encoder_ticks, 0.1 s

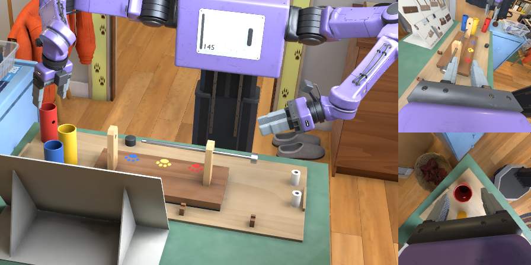R joints 128 82 55 105 -44 -131 13, 423 -475 150, -15 -20 -97, -83 56 1, 74. L joints 132 54 32 105 25 -50 89, 518 130 201, 13 -91 -38, -99 -14 0, 32. Torso joints 767. Base. Camera 1998 94 1066, -85 -7 -52, -13 99 7
3503,2976,2679,3243,1544,555,2196,74,3552,2667,2416,3246,2334,1481,3066,32,767,0,0,2048

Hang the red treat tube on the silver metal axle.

3497,2974,2677,3235,1524,566,2186,74,3551,2666,2416,3245,2334,1481,3067,32,767,0,0,2048
